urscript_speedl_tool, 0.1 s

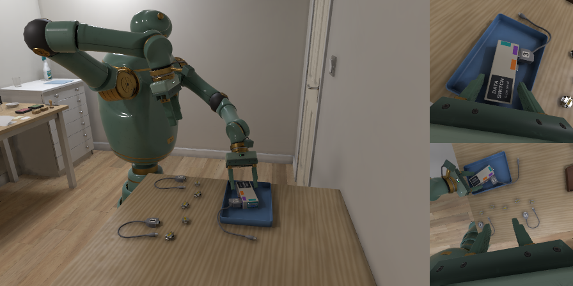R -120 253 851, 21 98 0, -19 4 -98, 46. L 100 527 930, 8 78 -62, -99 2 -11, 72. Camera 559, 0 36 93, 100 1 0

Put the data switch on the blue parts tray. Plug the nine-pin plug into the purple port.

speedl(in_tool([0.000, 0.000, 0.000, 0.00, 0.00, 0.00]), a=5) # right
rq_move(148) # right
speedl(in_tool([-0.045, 0.022, -0.216, 0.00, 0.00, 0.00]), a=5) # left
rq_move(89) # left
